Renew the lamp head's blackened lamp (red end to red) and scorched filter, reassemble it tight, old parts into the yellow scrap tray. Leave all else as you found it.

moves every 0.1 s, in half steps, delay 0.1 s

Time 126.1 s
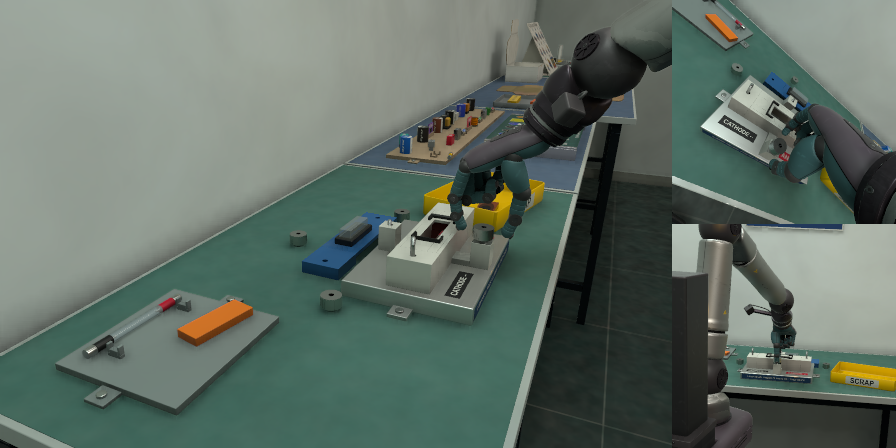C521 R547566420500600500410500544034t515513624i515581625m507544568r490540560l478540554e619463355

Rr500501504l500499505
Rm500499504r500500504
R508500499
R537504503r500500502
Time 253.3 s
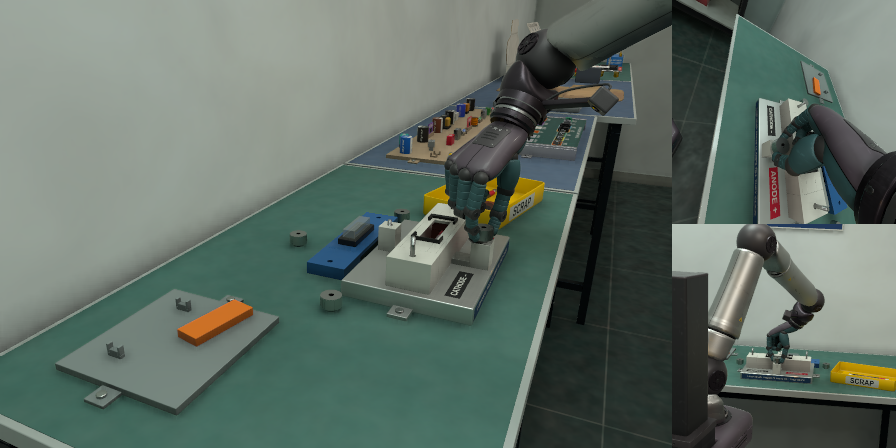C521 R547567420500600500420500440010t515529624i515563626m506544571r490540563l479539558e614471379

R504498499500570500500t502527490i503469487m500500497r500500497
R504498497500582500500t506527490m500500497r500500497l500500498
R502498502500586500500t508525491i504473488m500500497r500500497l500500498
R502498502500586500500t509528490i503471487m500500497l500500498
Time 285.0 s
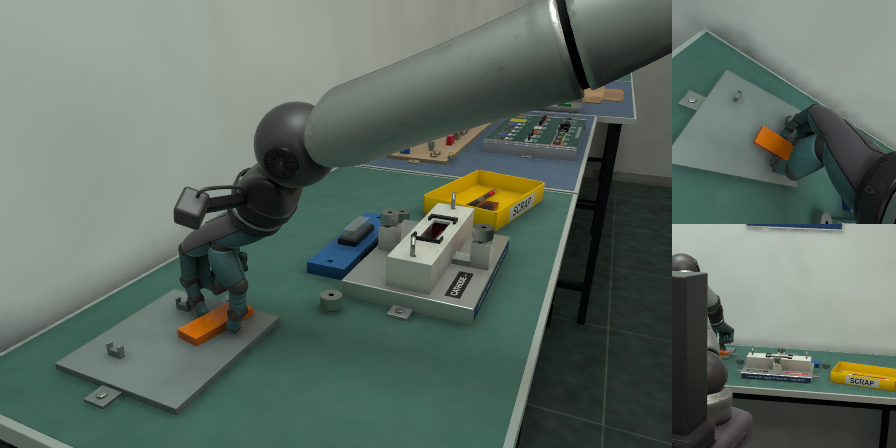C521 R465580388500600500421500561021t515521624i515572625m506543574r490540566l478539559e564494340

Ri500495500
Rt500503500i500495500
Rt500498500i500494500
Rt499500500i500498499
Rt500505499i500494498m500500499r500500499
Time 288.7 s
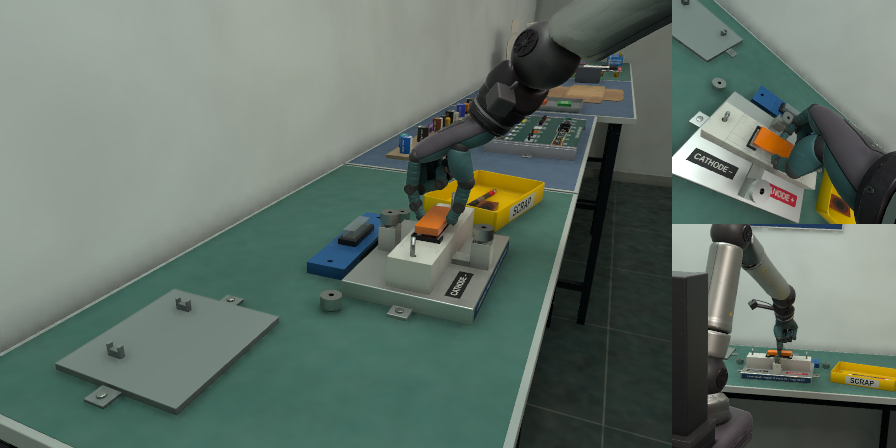C521 R532564427500600500410500544016t515525624i515566625m506545562r490543556l478542551e610466364

hold
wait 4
R504502499
R504504499500502500500
R504508501
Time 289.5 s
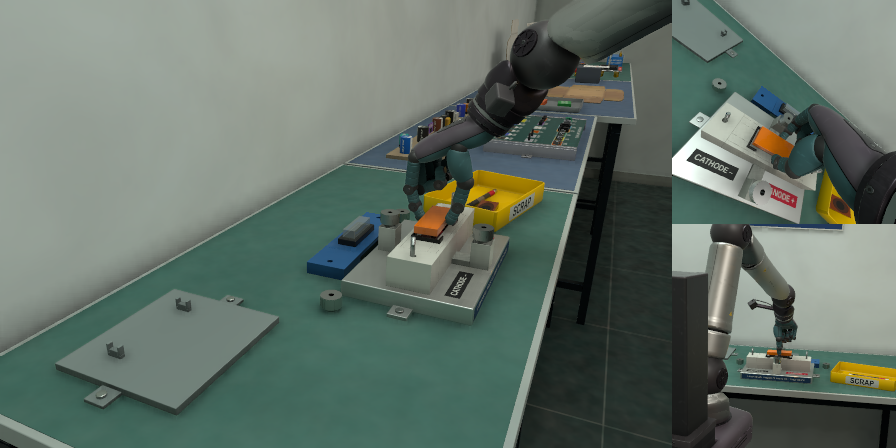C521 R532565427500600500410500544016t515525624i515566625m506545562r490543556l478542551e610466364

R502510500
R502512500
R502510500
hold
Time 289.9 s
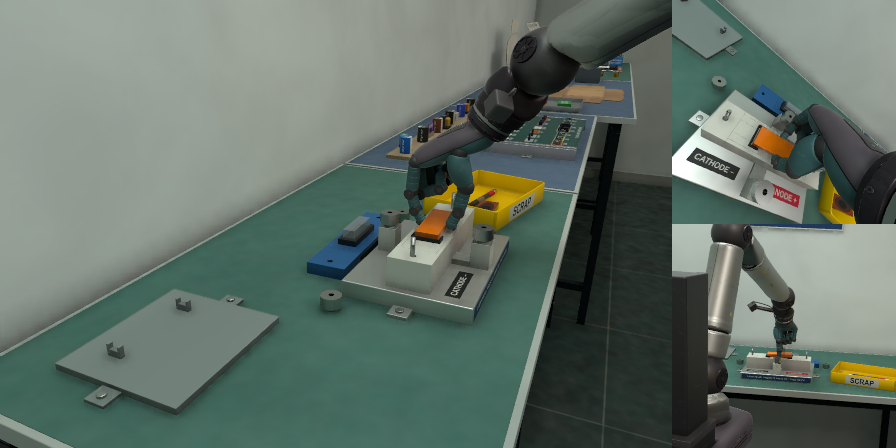C521 R532566427500600500411500545016t515524624i515566625m506545562r490543556l478542551e610467364

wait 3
R504506499i501491498
hold
hold
R500506498
R498506498
R498506502
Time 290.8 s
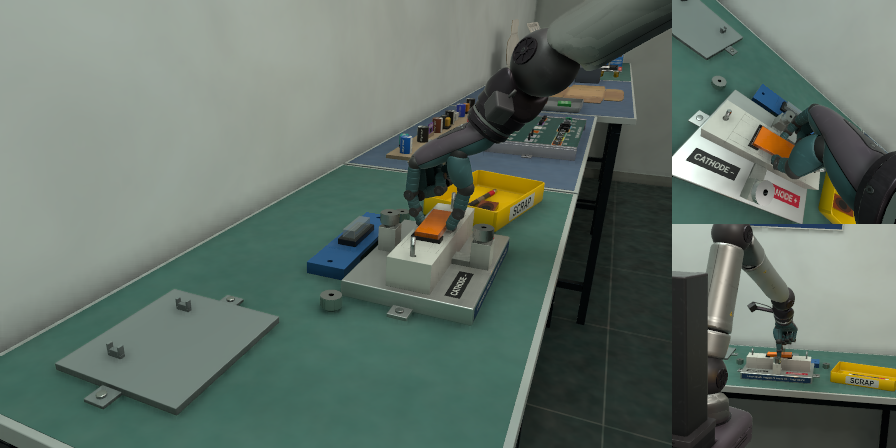C521 R532566427500600500411500545016t515524624i515566625m506545562r490543556l478542551e610467364

R503506506
R507506505
R510506500
R509506494
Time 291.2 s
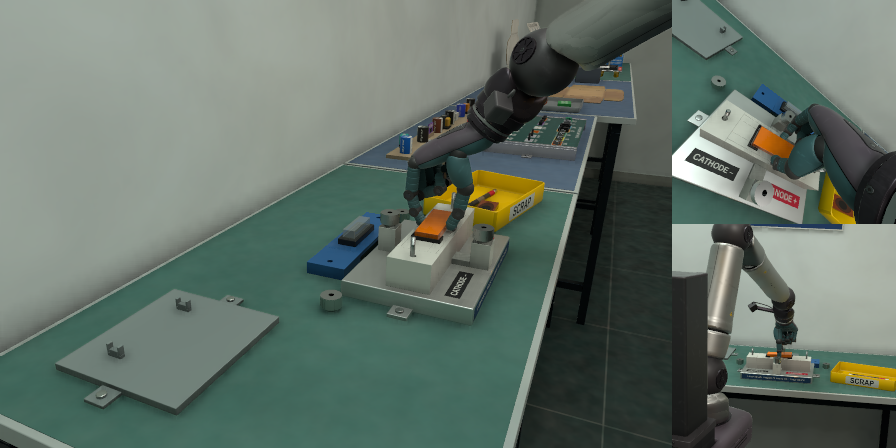C521 R532566428500600500411500545016t516524624i515565625m506545562r490543556l478542551e610467365

R505506493t501512498
R503506495
R500504500
R500504502
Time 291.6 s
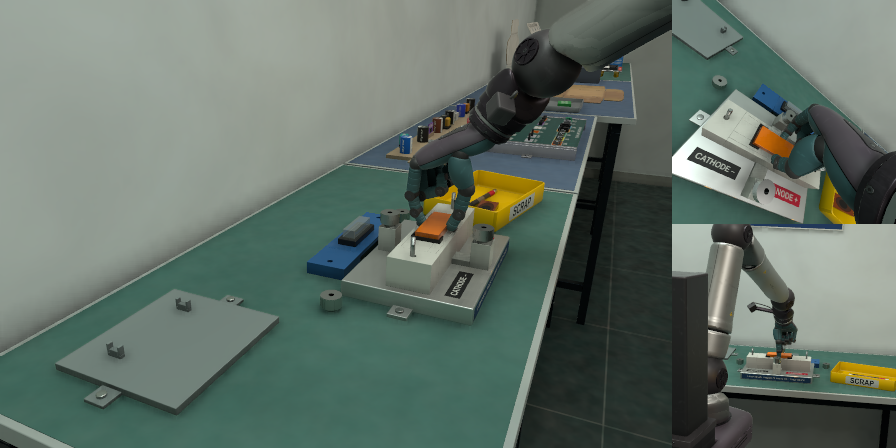C521 R533567427500600500411500545016t515525624i515566625m506545562r490543556l478542551e610467364

hold
hold
R502494502
R502486500
R502484500
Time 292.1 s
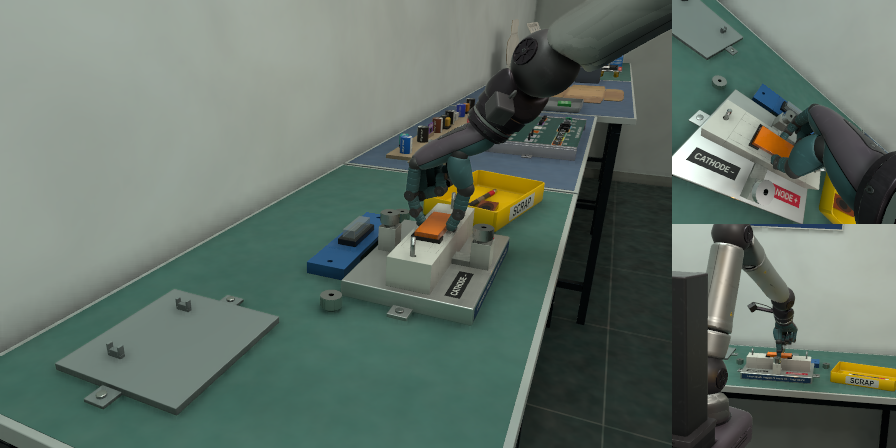C521 R533566427500600500411500545016t515524624i515566625m506545562r490543556l478542551e610467365

hold
hold
hold
hold
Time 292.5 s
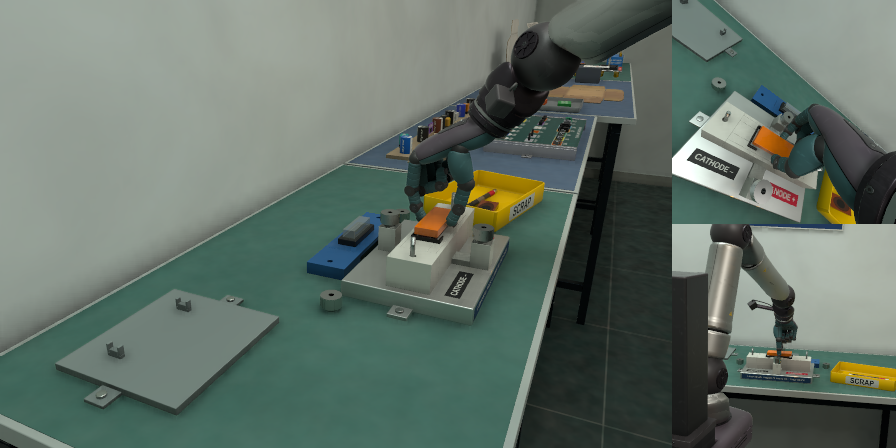C521 R533565427501600500411500545016t516525624i515566626m506545562r490543556l478542551e610466364

hold
hold
R502500502500498502500
R500504502498496502500
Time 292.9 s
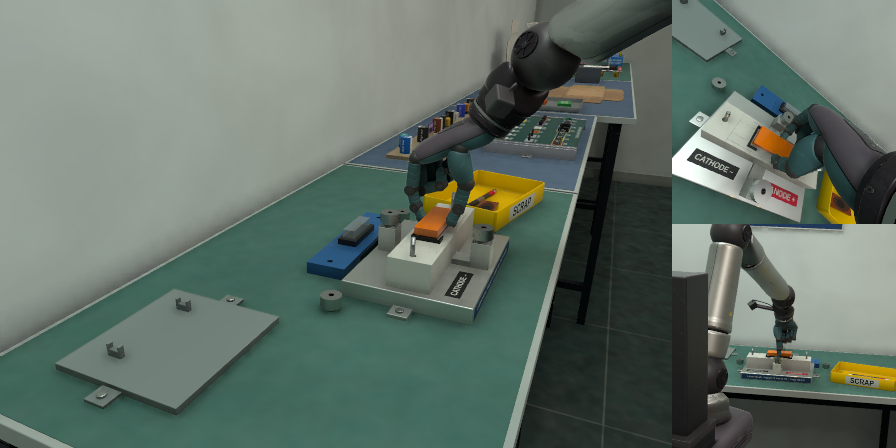C521 R533565427500600500411500545016t516525624i515566626m506545562r490543556l478542551e610466364

R500508502
R500510500
R502510500
R502510500
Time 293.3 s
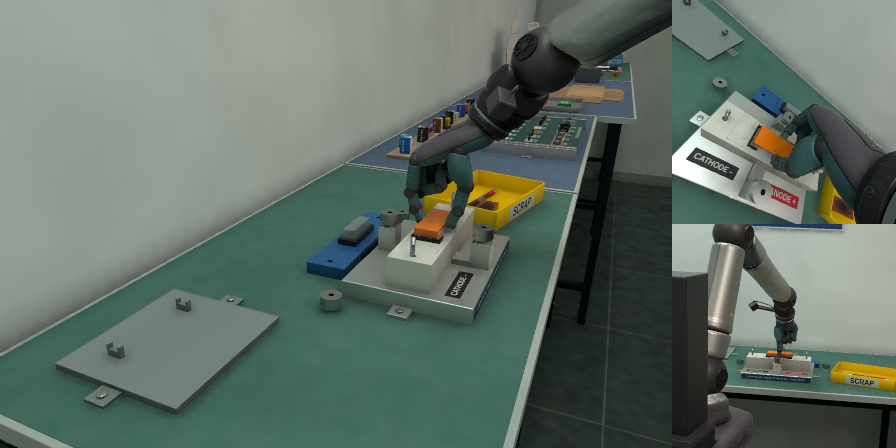C521 R532566428499600499410500543016t516524624i515566625m506545562r490543556l478542551e610467365

R502510500
Rt499511497
hold
hold
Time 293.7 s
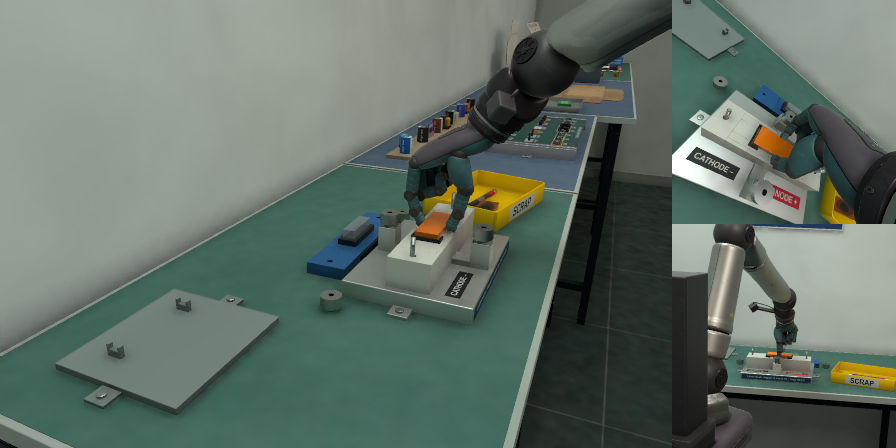C521 R532567427499600499410500543017t515524624i515565625m506545562r490543556l478542551e610467366

hold
R498504498
R496504499
R498504502
R501504506
R507502505t500513497i501494498
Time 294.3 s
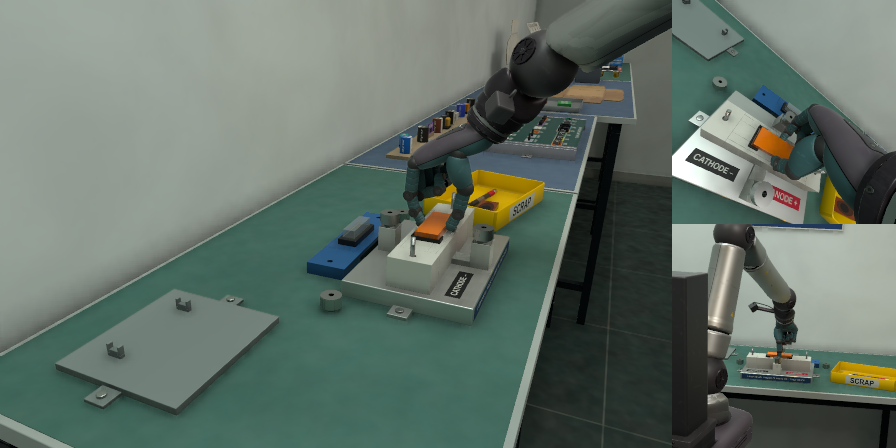C521 R532567428499600499410500543017t515522624i515564625m506545562r490543556l478542551e610467366

R510502500
R509502496
R505502493
R501502496
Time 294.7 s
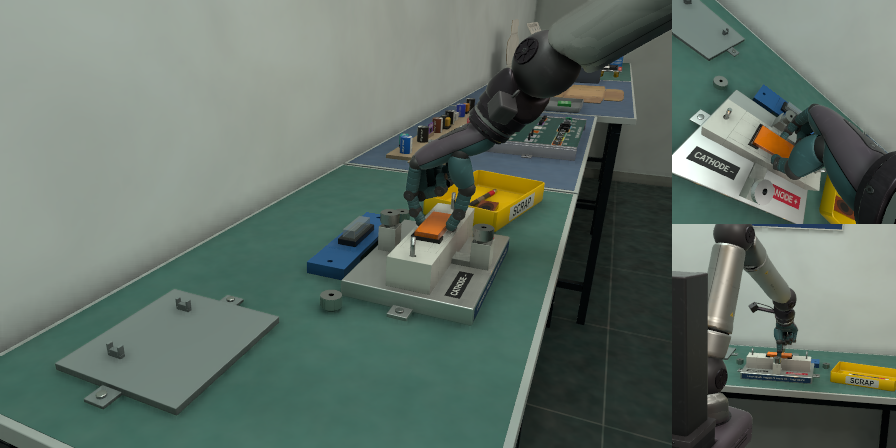C521 R533567427499600499410500543016t515525624i515567625m506545562r490543556l478542551e611467365

R500502500i502490498
R500502502
hold
hold
Rt500509499i501494499
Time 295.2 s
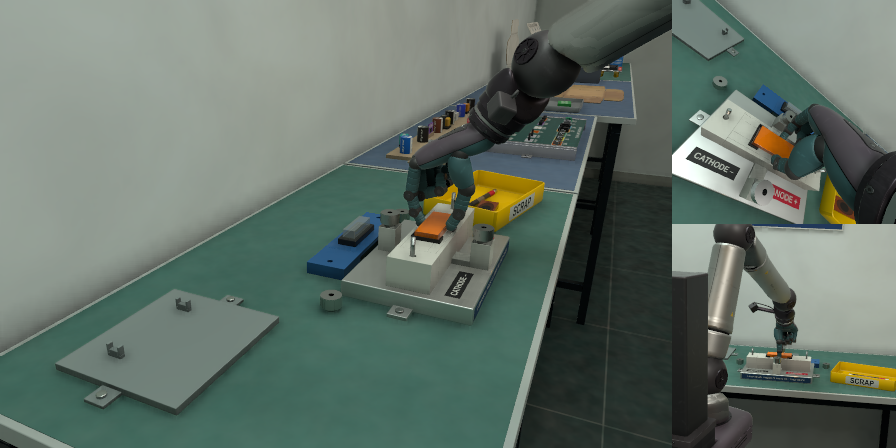C521 R532567428499600499410500543017t516524624i516566625m506545562r490543556l478542551e610467366

R500500500t500503500i500498500
Rt500499500i500501500
R502500500t500497500i500504500
Rt500496500i500506500
Rt500495500i500509500m500499505r500498504l500498504
Rt499495500i499509500m500498507r500499503l500499503
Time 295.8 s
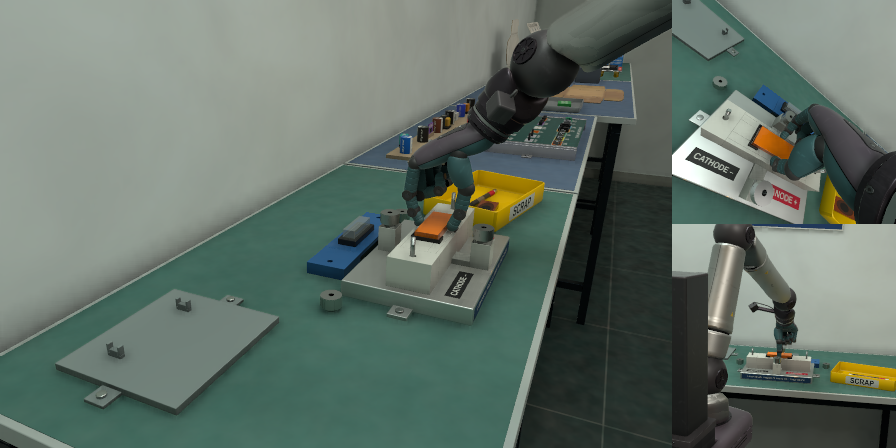C521 R532567428500600499410500543022t516520624i516569625m506545562r490543556l478542551e610467366

Rt499495500i499508500m500499508r500498507l501498506
R502494500t500494500i500508500m500499507r500500504l501499503
R502474500t500484500i500517500m500500505r500499503l500500502
R498456502500506500500t500481500i500520500r500500502l500500502
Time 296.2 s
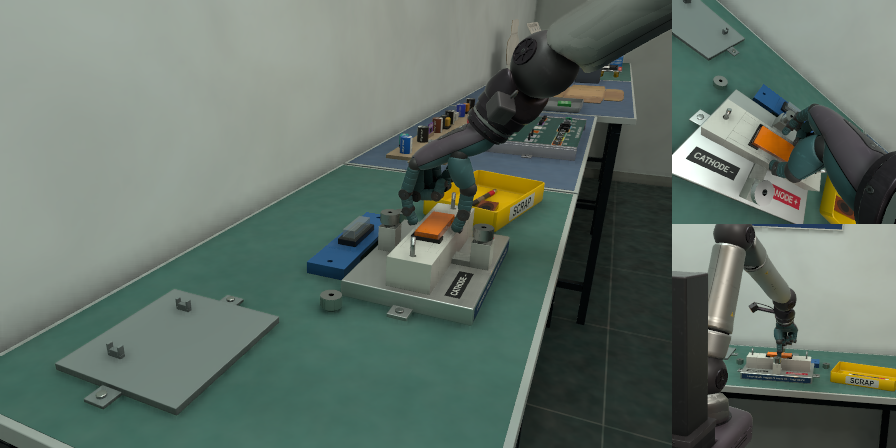C521 R532566428500600499410500543033t515514624i515580625m506543572r490541562l479539556e611467365

R486448511500526500500i500515500r500500502l501499502
R473452521500550500500t500492500r500500502l501499503
R461462529500570500500r500500502
R455474534500582500500
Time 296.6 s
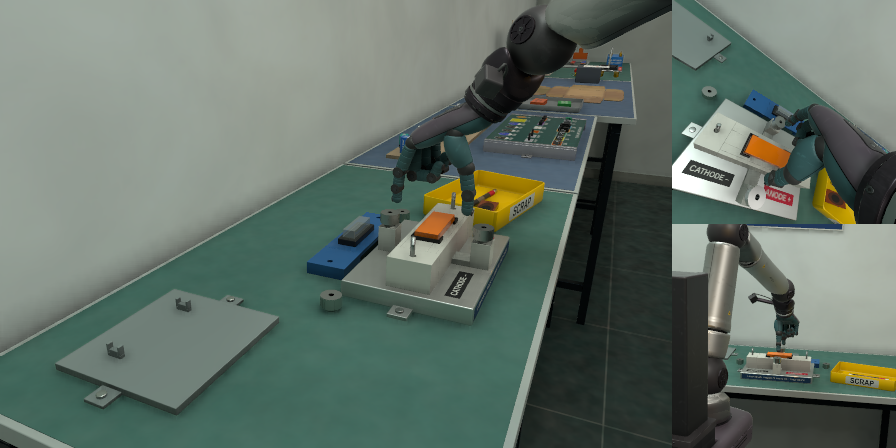C521 R529558430500600499419500559060t515496624i515598625m506543574r490541564l479539559e606466358

R452486539502590500500r500499501e382540434
R451492541502594500500e364560433
R449498542504596499500e356580443
R448504540502598500500
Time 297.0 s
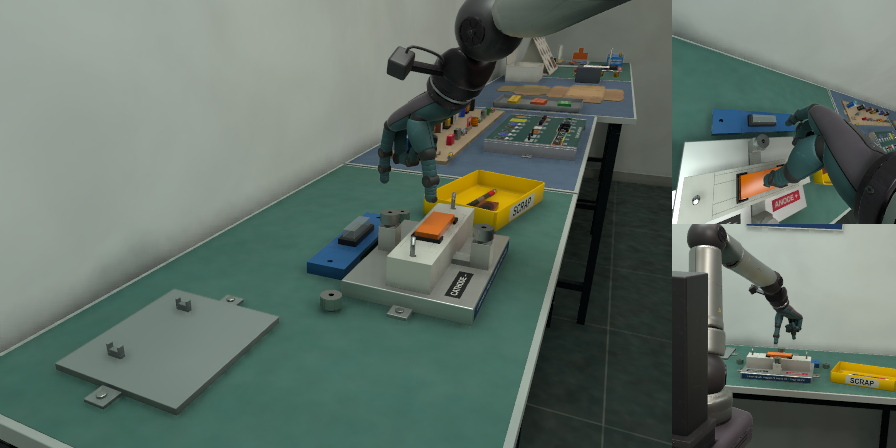C521 R522556436500600499454501589060t515496625i515598625m506544574r490540566l479539559e591472351

R448518540502596500500
R450532539502594500500
R456548536502582500500
R465560531500570500500
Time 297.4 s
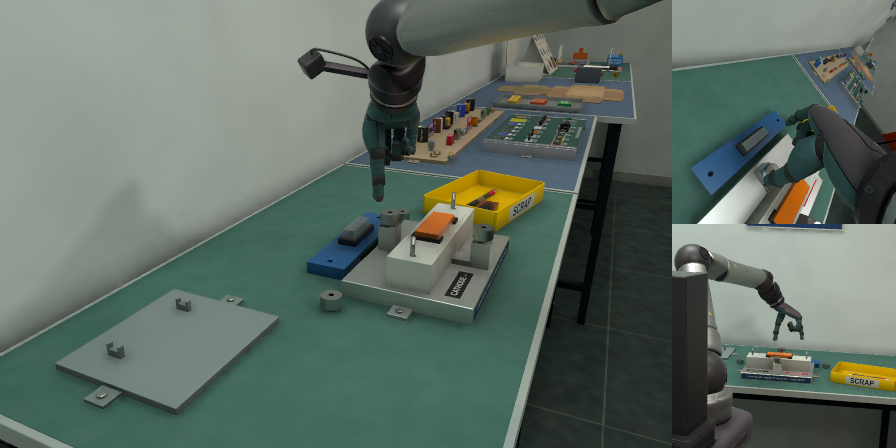C521 R513558443500600500511500599060t515496625i515598625m506544574r490540566l479539559e567490347

R479560520500546500500
R492550512500526500500
R499528504
hold
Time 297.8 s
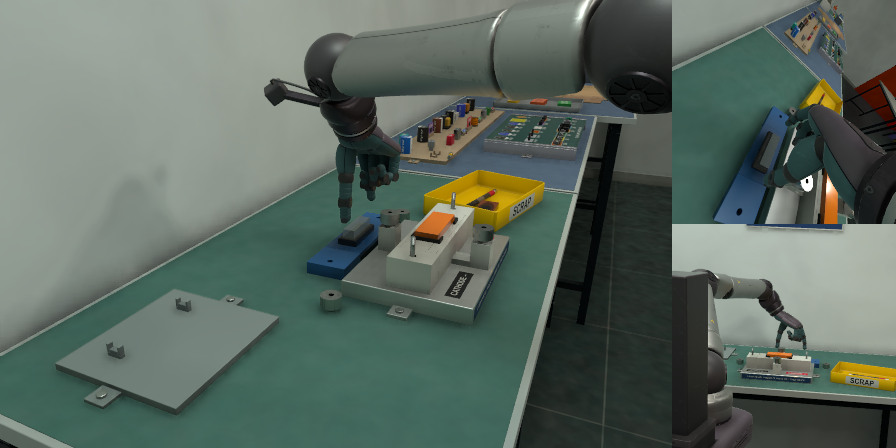C521 R507569447500600500543500590060t515496625i515598625m506544574r490540566l479539559e557506355

hold
hold
hold
R502512500500498500500t500504500i500495500
R502524500500496500500
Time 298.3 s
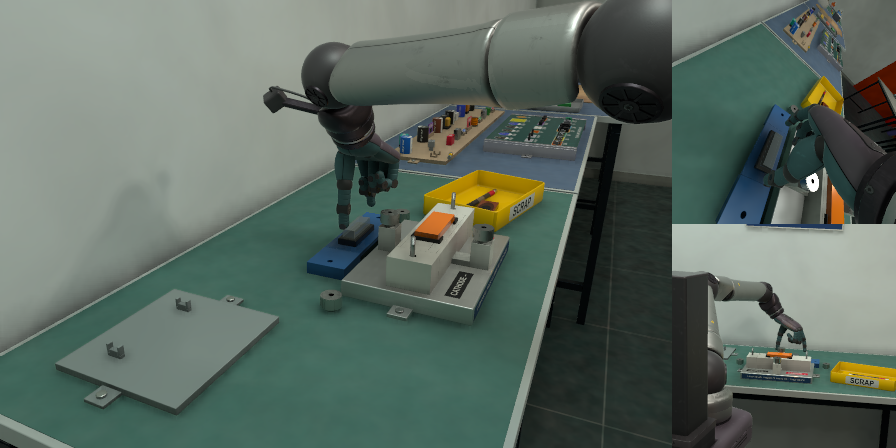C521 R507570448500600500544500590059t515496625i515597625m506544574r490540566l479539559e556507355

R502532500t500504500i500495500
R502528500t500504500i500495500
R502518500t500504500i500495500
Rt500504500i500495500
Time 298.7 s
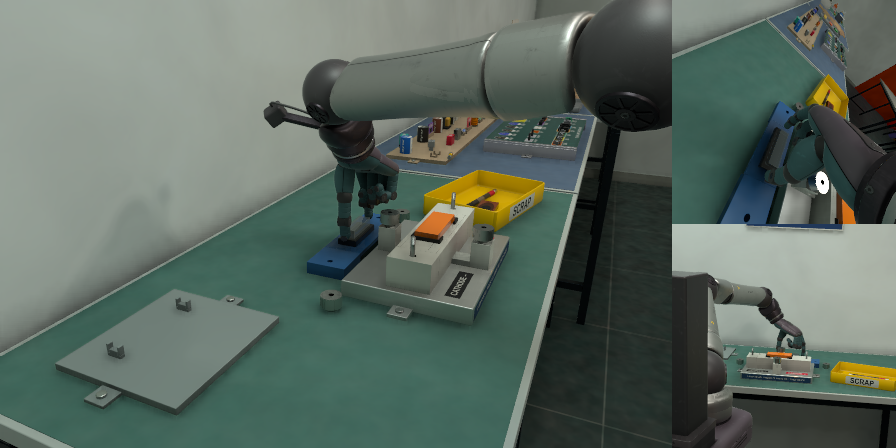C521 R507576447500600500542499591049t515502625i515590625m506544574r490540566l479539559e555509355

Rt500504500i500495500
R504498501t500504500i500495500
Ri500495500
Rt500499500i500495500
Ri500495500
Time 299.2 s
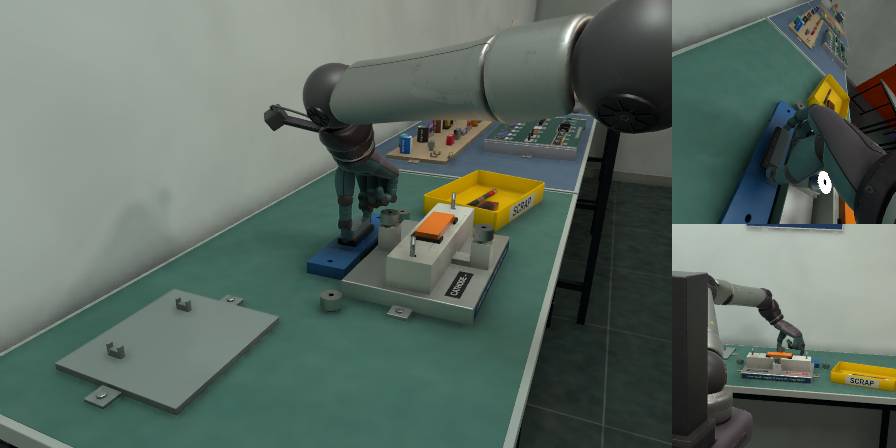C521 R507576448500600500542499591043t515505625i515583625m506544574r490540566l479539559e555509355

Ri500499500
Rt500509500i500492500m500500499r500500499l500500499
Rt501519499i502483498m500500497r500500497l500500498
Rt501527498i502476496l501500497
Rm500500497r500500497
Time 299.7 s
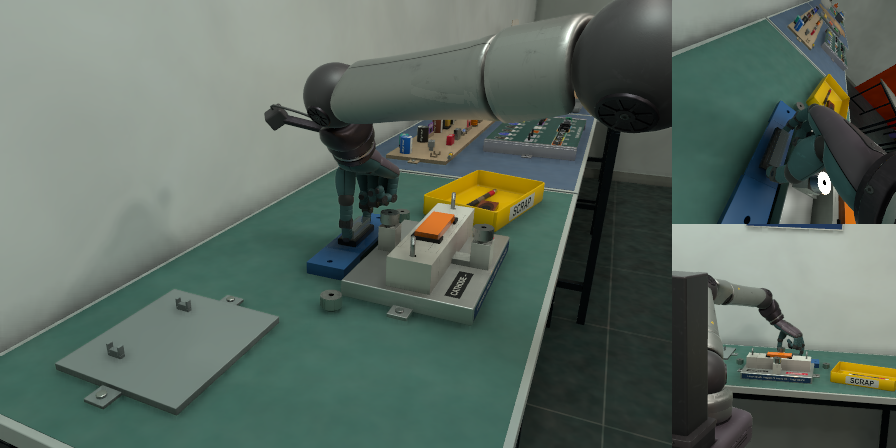C521 R507576448500600500542499591040t515507625i515581625m506544573r490540565l479539559e555509355

Rt501526497i502474495m500500497r500500497l501501497
R502496500m500500497
R502476500m500500497r500500497l500500498
R504450499m500500497r500500497l500500498
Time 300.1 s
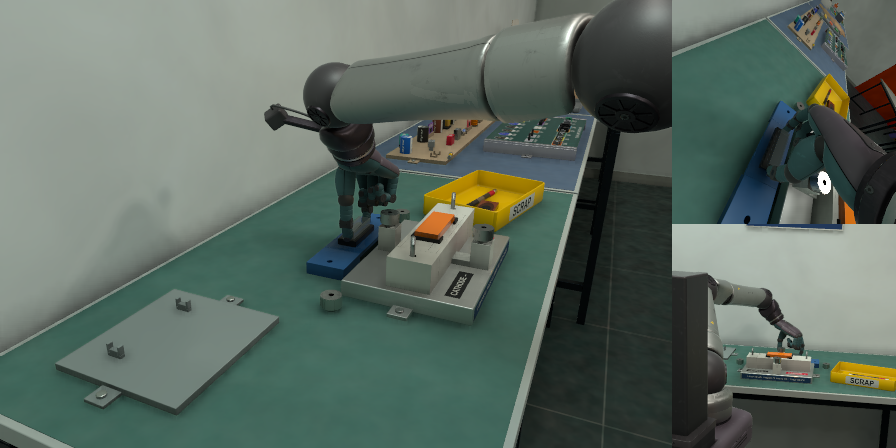C521 R507576447500600500542500591039t515508625i515580625m506544568r490540561l479540555e555508355

R509414496
R520394488m500500497r500501498l500501498
R541390470
R563404454
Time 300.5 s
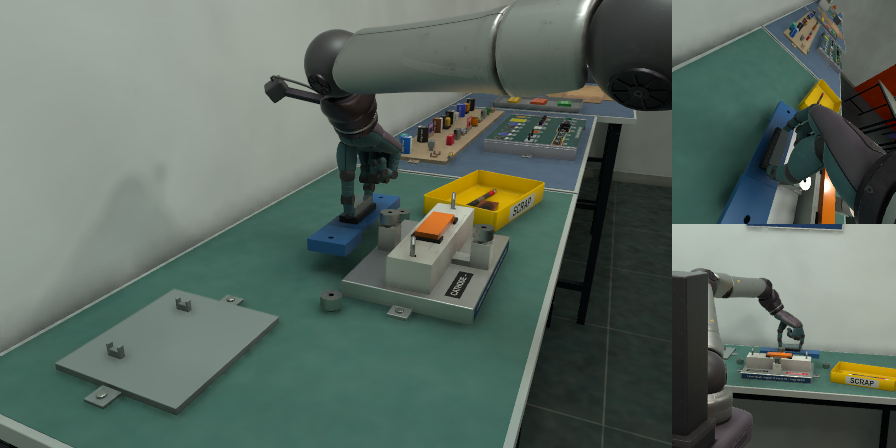C521 R509561446500600501542499591039t515508625i515580625m506544565r490540558l479540553e560500352

R580428439498502500500m500501498r499501498l500501499
R591452433
R593480430
R588500435500502500500r500502499l500501499e556452427
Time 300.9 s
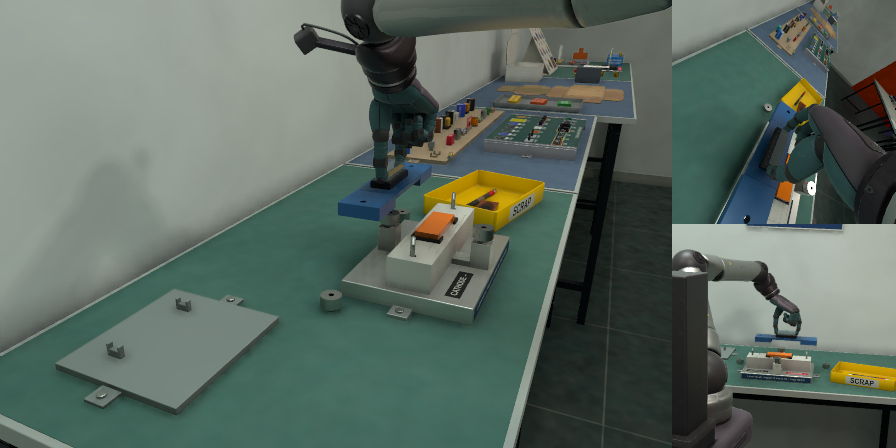C521 R522549436500600500543500590039t515508625i515580625m506545563r490541556l478541551e571486339

R564516452
R541522470
R520516488
R509508496
